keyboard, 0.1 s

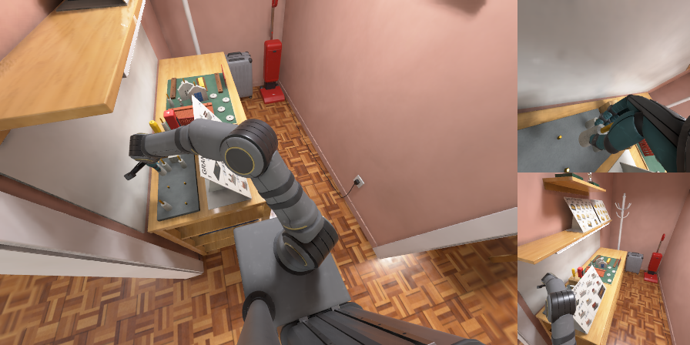R -382 537 361, 0 100 0, -71 0 71, 14, tips 13 25 105, 19 51 106, 4 52 105. Base. Head -15 58. Camera 715, 0 85 53, 100 0 0

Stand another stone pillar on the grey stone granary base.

> a5 f16 s1 x14
